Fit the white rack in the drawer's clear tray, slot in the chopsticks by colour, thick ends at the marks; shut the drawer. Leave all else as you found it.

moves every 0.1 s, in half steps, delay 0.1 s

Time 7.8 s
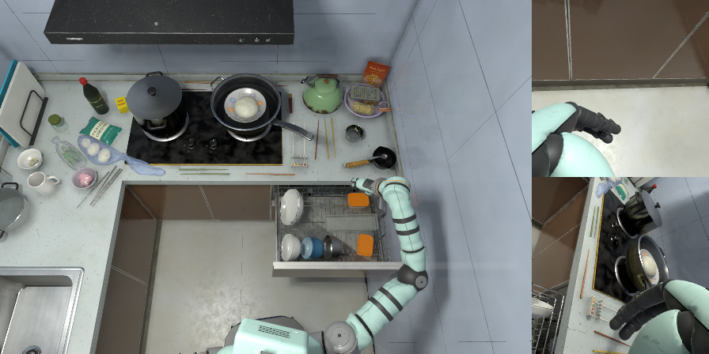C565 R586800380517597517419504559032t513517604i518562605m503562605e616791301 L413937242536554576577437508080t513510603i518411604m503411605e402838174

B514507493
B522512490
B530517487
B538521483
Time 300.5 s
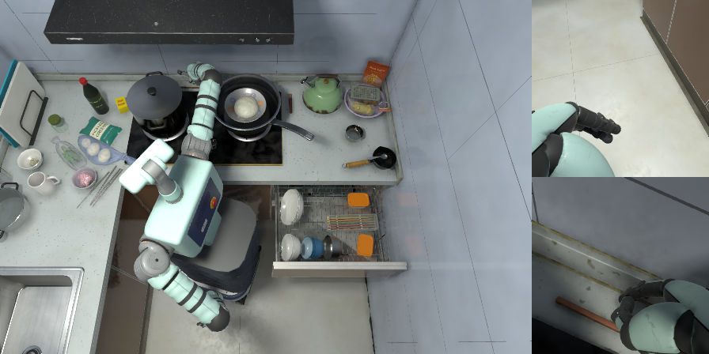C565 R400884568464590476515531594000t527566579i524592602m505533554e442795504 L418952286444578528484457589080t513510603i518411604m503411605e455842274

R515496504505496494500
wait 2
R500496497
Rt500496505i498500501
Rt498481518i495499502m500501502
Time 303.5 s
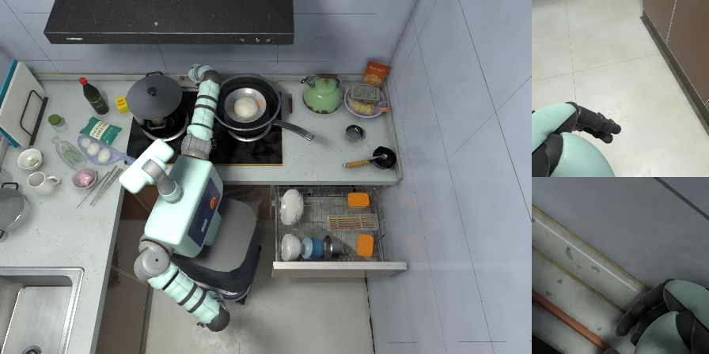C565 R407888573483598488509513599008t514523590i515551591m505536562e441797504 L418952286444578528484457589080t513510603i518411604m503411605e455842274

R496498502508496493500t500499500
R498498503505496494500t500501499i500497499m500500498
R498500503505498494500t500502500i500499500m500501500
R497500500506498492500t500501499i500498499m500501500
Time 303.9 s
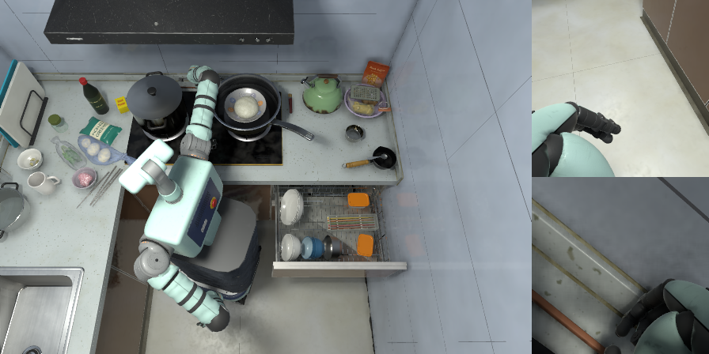C565 R406889574487599493507508599005t515526590i515550591m505536562e439797504 L418952286444578528484457589080t513510603i518411604m503411605e455842274

R497498500506496492500t500501501i500501501
R496498502507496495500i500501500
R497500500505498497500
R500504500504498495500
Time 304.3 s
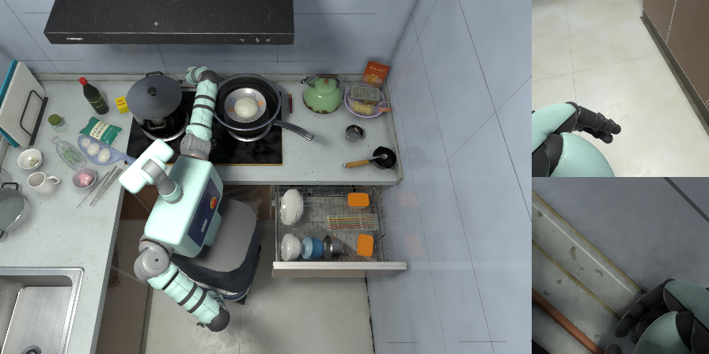C565 R406889575493600497505503600003t515528590i515550592m505537562e438798505 L418952286444578528484457589080t513510603i518411604m503411605e455842274

R500506500504498495500
R497508500
R497508500501500498500
R500504500502500497500
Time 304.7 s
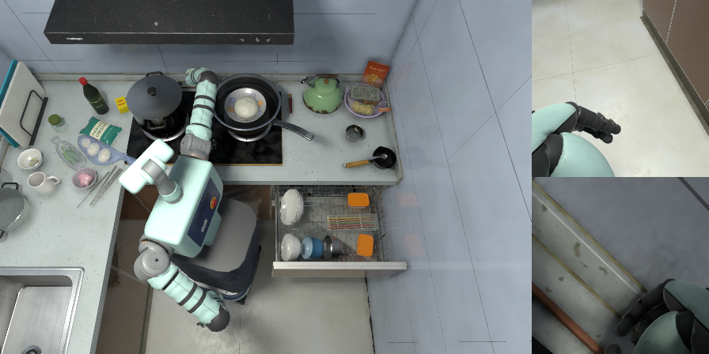C565 R406891576495600499504501600003t515528591i515550591m505537562e437799505 L418952286444578528484457589080t513510603i518411604m503411605e455842274

R500502500
hold
R500498497
hold
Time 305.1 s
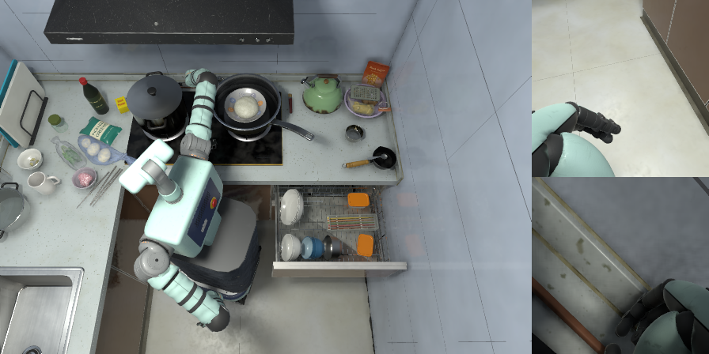C565 R406893576497600500504500600003t515528591i515550591m505537562e437801505 L418952286444578528484457589080t513510603i518411604m503411605e455842274

hold
R501506498500498500500
R501514498
R500514497
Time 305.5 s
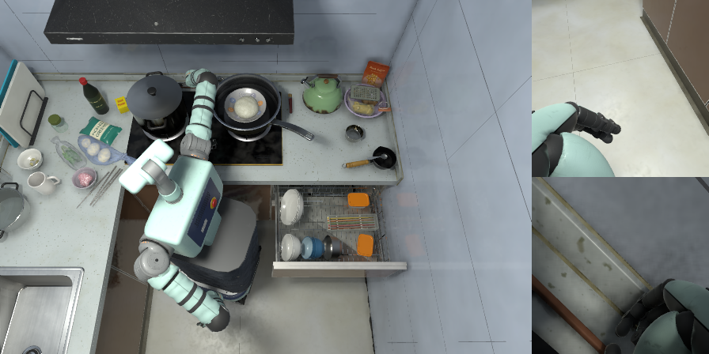C565 R406894576497600500503500600003t515528591i515550591m505537562e437801505 L418952286444578528484456589080t513510603i518411604m503411605e455842274

R498512499
R499506502
R500500503
R501500506
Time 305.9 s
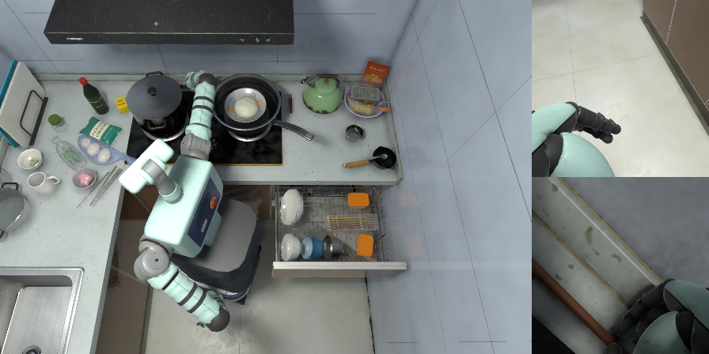C565 R406897576497600500503500600003t515528591i515550591m505537562e435804506 L418952286444578528484457589080t513510603i518411604m503411605e455842274

R501500506t500501499
R500502503
hold
R498498499
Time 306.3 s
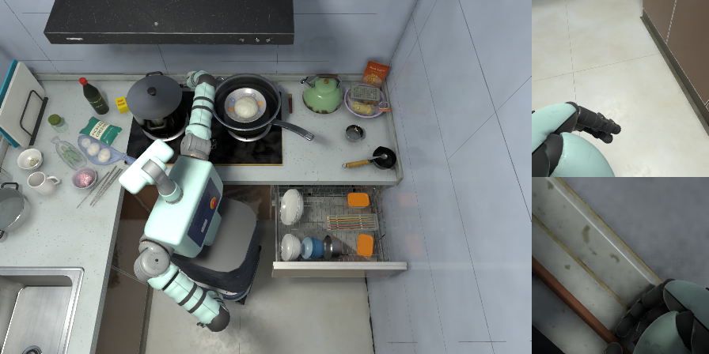C565 R406897577496600500503500600003t515529590i515550591m505537562e435805506 L418952286444578528484457589080t513510603i518411604m503411605e455842274

hold
Rt500499501
hold
Rt500501501i500498501
R498498499503500500500t500504500i500496500
R498498499506500499500t500505500i500495500
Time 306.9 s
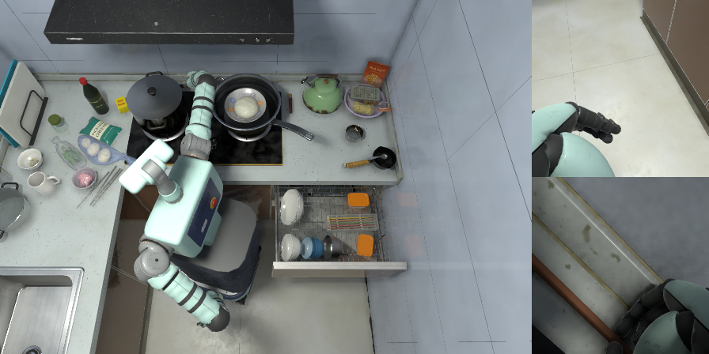C565 R406897577497600501503500600001t515529591i515550592m505537562e435805506 L418952286444578528484457589080t513510603i518411604m503411605e455842274

R500498497508500499500i501495500
Rt500500499i500499499
R500500497503500500500t501502498i501497498m500500498
Rm500500497
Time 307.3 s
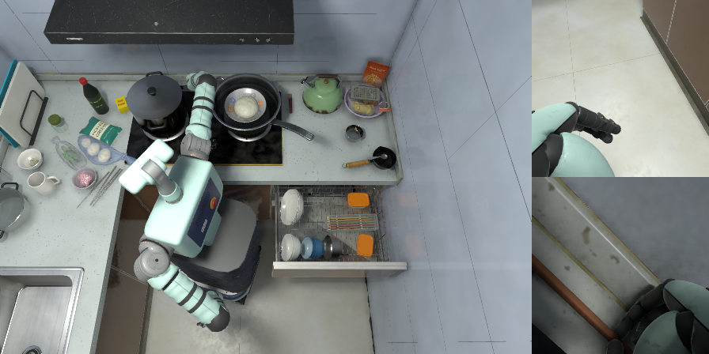C565 R406897577497600505503495600000t515531591i515548592m505537562e435805506 L418952286444578528484456589080t513510603i518411604m503411605e455842274

Rt501503498i501496498
Rt500503499m500500497
hold
hold
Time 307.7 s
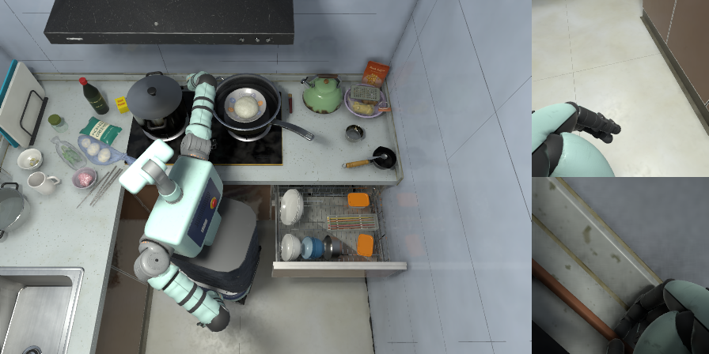C565 R406898577497600505503495600000t515531590i516547591m505537558e435805506 L418952286444578528484456589080t513510603i518411604m503411605e455842274

R498492499m500500497
R500486500t500502499i500497499
R500476500
R500466497i500498499
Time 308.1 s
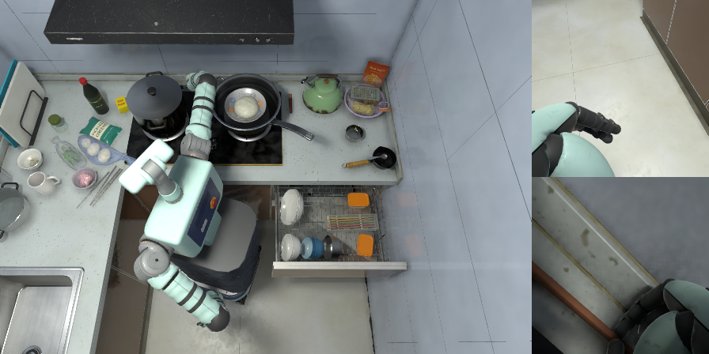C565 R406896577497600505503495600000t515531590i516547592m505537555e436804506 L418952286444578528484457589080t513510603i518411604m503411605e455842274

R500464497t501502499m500500501
R500466500
R498480499
Rm500500501
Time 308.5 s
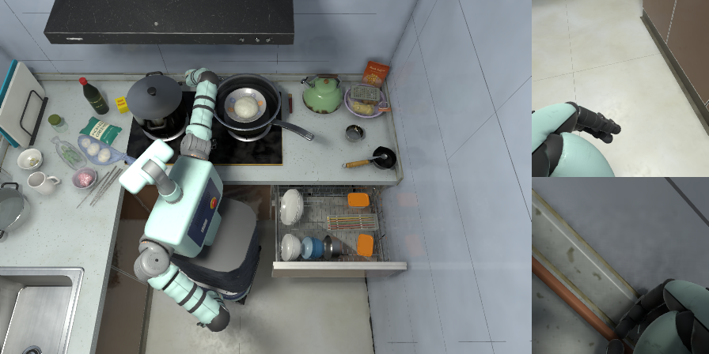C565 R406889578497600505503495600000t515531590i516547592m505537556e438799505 L418952286444578528484456589080t513510603i518411604m503411605e455842274

R500496497
hold
hold
R508484496498502503500
R519470492495502506500
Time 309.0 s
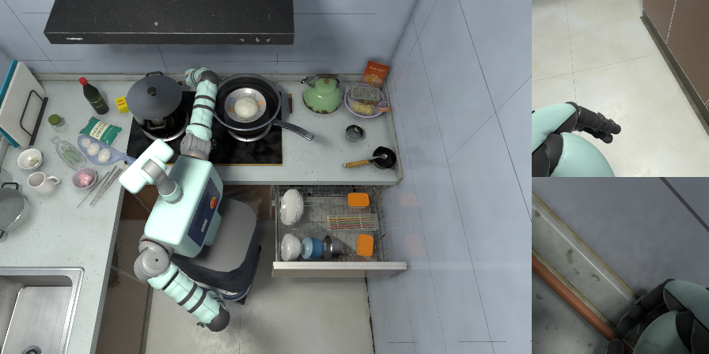C565 R406889577497600505503495600000t515531590i516547592m505537556e438799505 L418952286444578528484457589080t513510603i518411604m503411605e455842274

R530454488493504509500
R538436484491506511500
R535420482492506514500
R528412484494504513500
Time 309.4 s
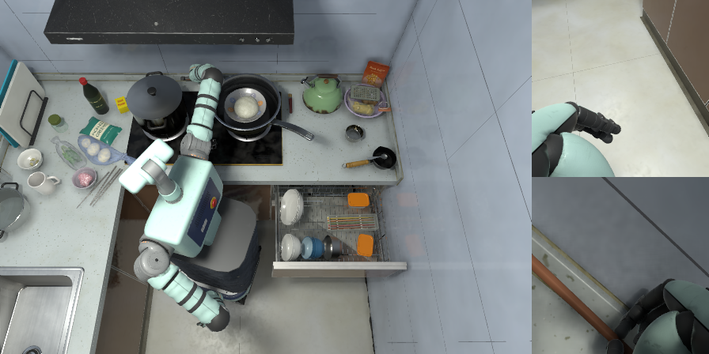C565 R412880575490600501507500600000t515531590i516547592m505537556e445790502 L418952286444578528484457589080t513510603i518411604m503411605e455842274

R514406486497500510500
R500400484498496506500
R488398483500490500500
R478400480501486496500
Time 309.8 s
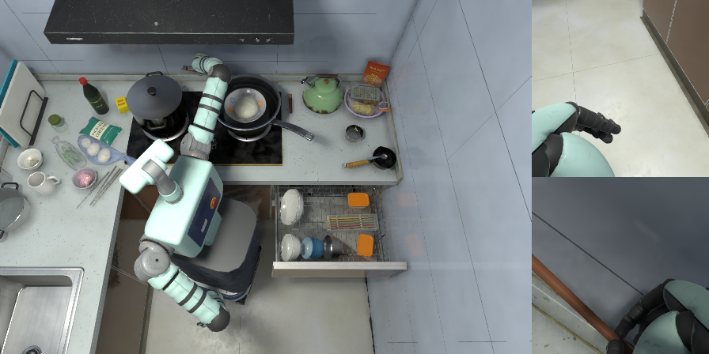C565 R415860572482598498507503600000t515531590i516547592m505537556e454778495 L418952286444578528484457589080t513510603i518411604m503411605e455842274

R466404478501482493500e526482477
R457410476500478490500
R453416473500476487500
R448424469500474487500
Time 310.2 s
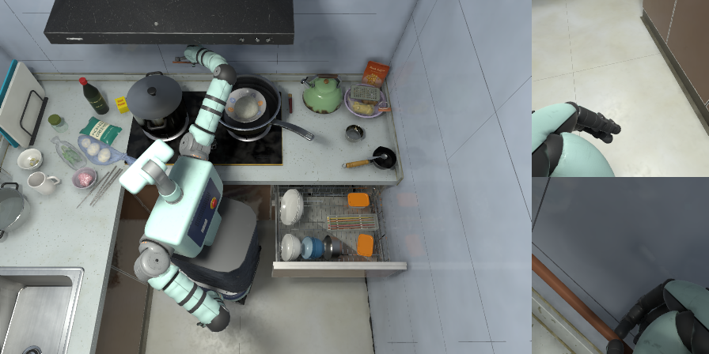C565 R409839568488599498494502600000t515531590i516547592m505537556e459773490 L418952286444578528484456589080t513510603i518411604m503411605e455842274

R441432465499472489500
R436442462497470488500
R430452457493468492500
R423462452491468498500
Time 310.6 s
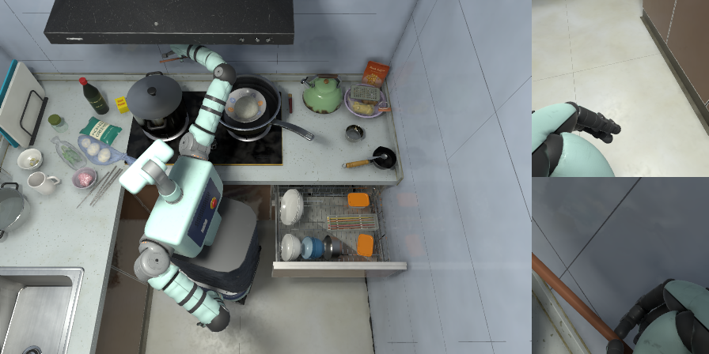C565 R397825560499600496473504596000t515531590i516547592m505537556e458772490 L418952286444578528484457589080t513510603i518411604m503411605e455842274

R420472449489470501500
R419476448488472506500
R415478450490474510500
R414478457492480514500
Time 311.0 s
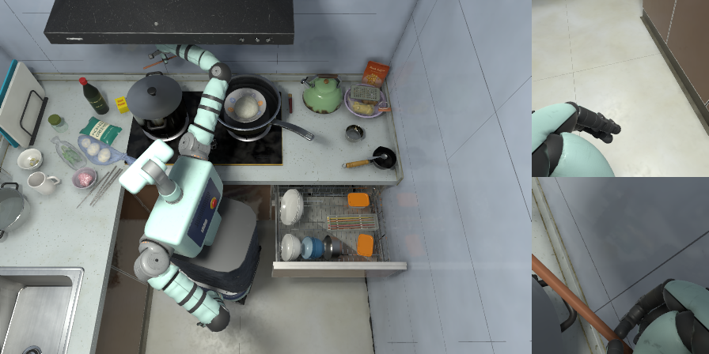C565 R380818549500599488451511587000t515531590i516547592m505537556e453775494 L418952286444578528484457589080t513510603i518411604m503411605e455842274

R417472472496488517500
R425468489502496520500
R443470504508504519500
R463472511512508514500
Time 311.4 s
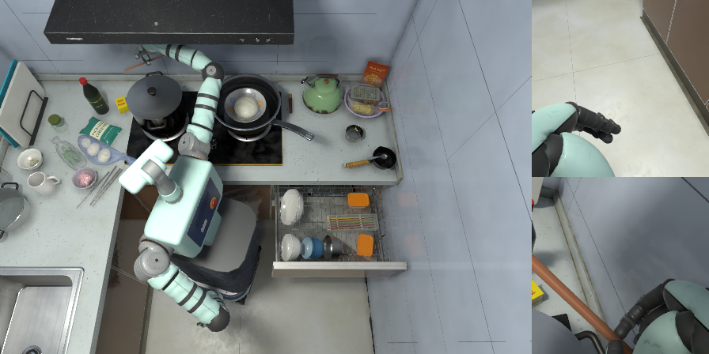C565 R361813543490598485442506581000t515531590i516547592m505537556e445781499 L418952286444578528484457589080t513510603i518411604m503411605e455842274

R478478511510506510500
R488486508505504507500
R495490503503502502500
hold
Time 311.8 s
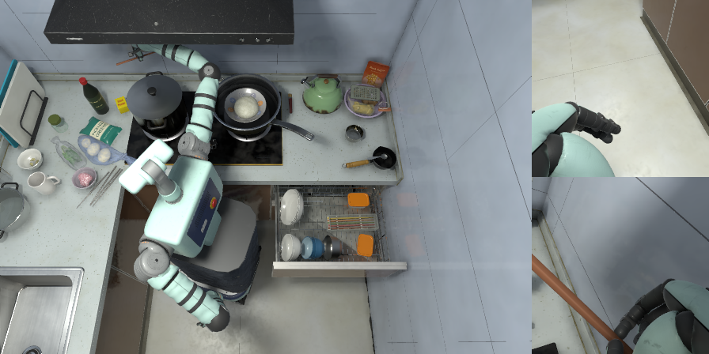C565 R355809546482598491445497584000t515531590i516547592m505537556e442782500 L418952286444578528484457589080t513510603i518411604m503411605e455842274

hold
hold
B500502496
B499509484
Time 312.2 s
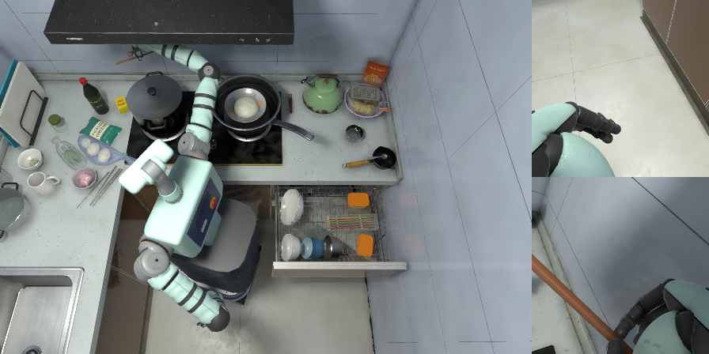C565 R355809547481598492445496584000t515531590i516547592m505537556e442782500 L418952286444578528484457589080t513510603i518411604m503411605e455842274

B499518468
Rt500501500m500500501 B499526453
B498532443
B498536437
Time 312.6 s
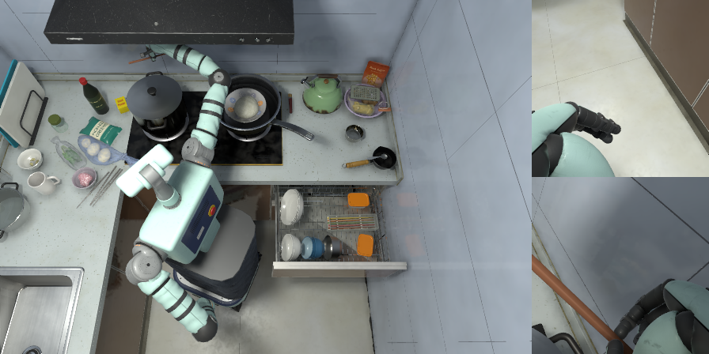C565 R373809545481598494455496589000t515531590i516547592m505537557e452782491 L406952279447578534494457590080t513510603i518411604m503411605e444842264

B499536435
B499534438
B498530447
B499523459
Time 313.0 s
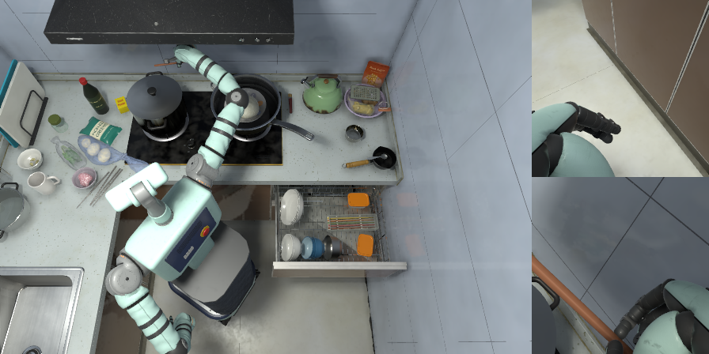C565 R404808536480598498473496596000t515531590i516547592m505537557e471782469 L385952269455578544511456589080t513510603i518411604m503411605e420842248

B499514475
B499505490
B500499494
B501497488
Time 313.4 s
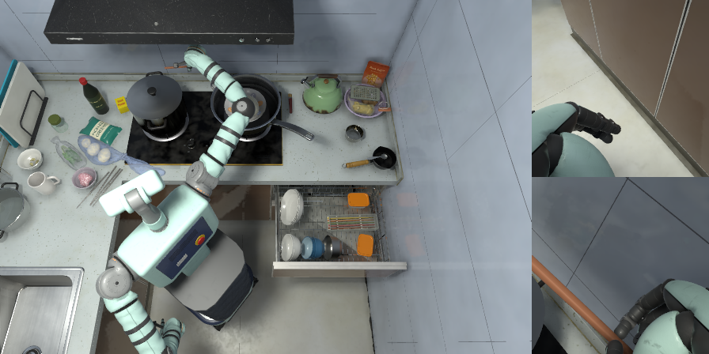C565 R414808532480598500480496598000t515531590i516547592m505537557e478782458 L377953267458578547517456588080t513510603i518411604m503411605e408842243

B500495480
B500494472
B500493464
B500491457
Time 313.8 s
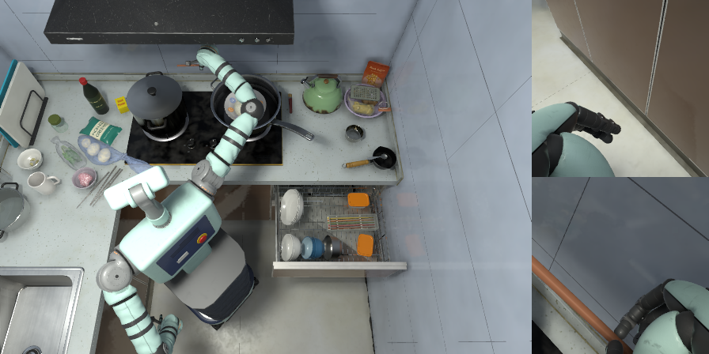C565 R429809535480598501487496599000t515531590i516547592m505537557e486782456 L373952272461578549524457587080t513510603i518411604m503411605e403842245

B500490451
B500489445
B500488439
B500487433
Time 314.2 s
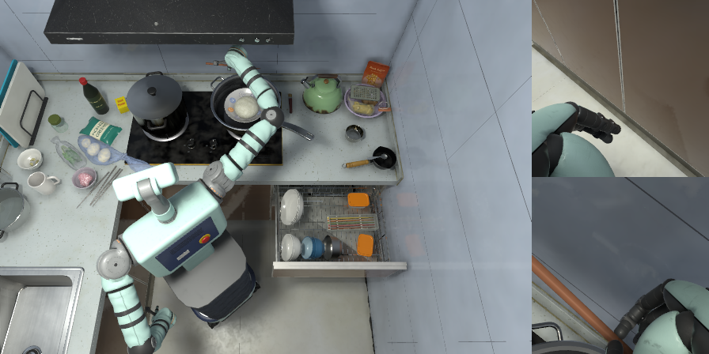C565 R463809534480598504503496600000t515531590i516547592m505537557e505782448 L366952283470578555537457582080t513510603i518411604m503411605e392842251

B500486429
R500496497 B500485425
B500485423
B500484421
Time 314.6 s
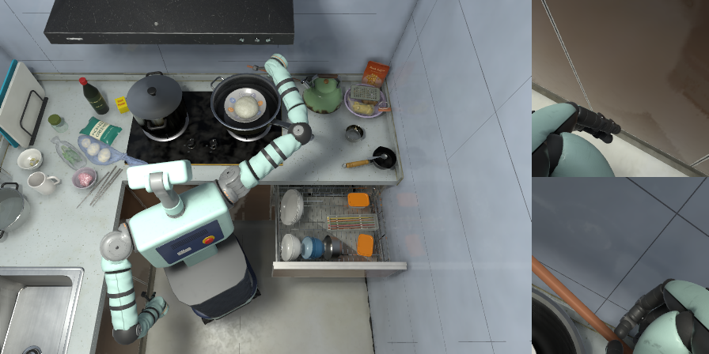C565 R509809523482598508525496597000t515531590i516547592m505537557e530782430 L358952301483578560555457572080t513510603i518411604m503411605e377842263

B500484420
B500484420
B500484419
B499485421
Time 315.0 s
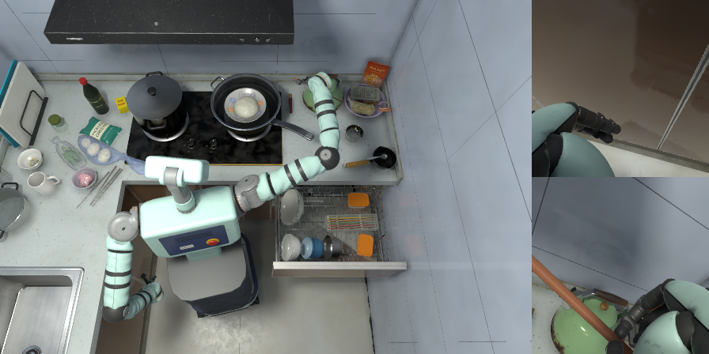C565 R556809500484598513548496587000t515531590i516547592m505537557e553782405 L355952322498578563571457556080t513510603i518411604m503411605e363842281

B499485423
B500485426
B500486429
B500487434
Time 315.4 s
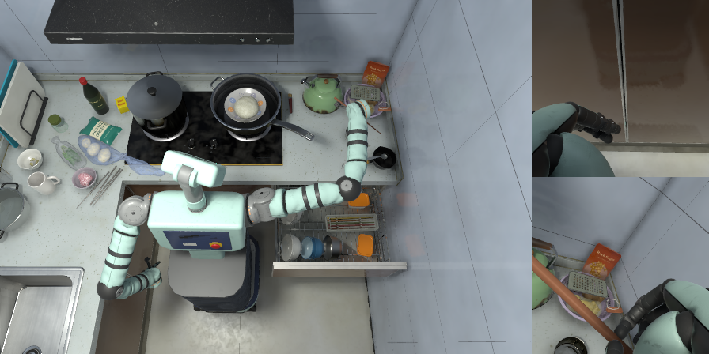C565 R594808467488598516568496574000t515531590i516547592m505537557e569782375 L357952342513578561582457537080t513510603i518411604m503411605e355842301

B500488439
B500489444
B500490450
B500491457
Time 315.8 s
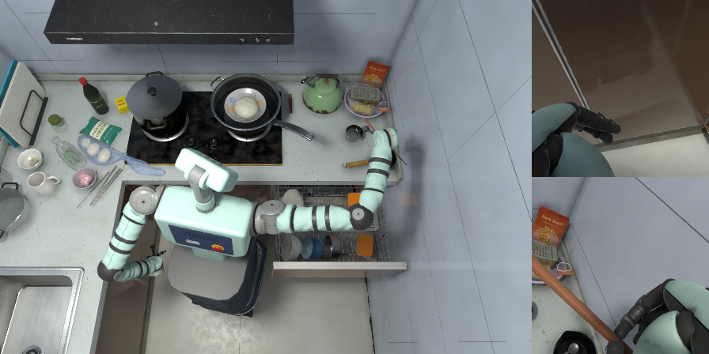C565 R618809436491598518580496560000t515531591i516547592m505537557e576782349 L361952357524578558587457522080t513510603i518411604m503411605e352842317

B500493465
B500495472
B500496479
B500497487
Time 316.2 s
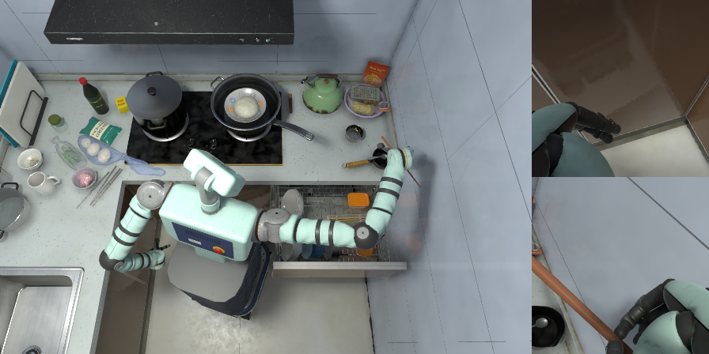C565 R628809417493598519586496551000t515531591i516547592m505537557e578782333 L365952365530578555589457513080t513510603i518411604m503411605e351842327

hold
hold
hold
hold
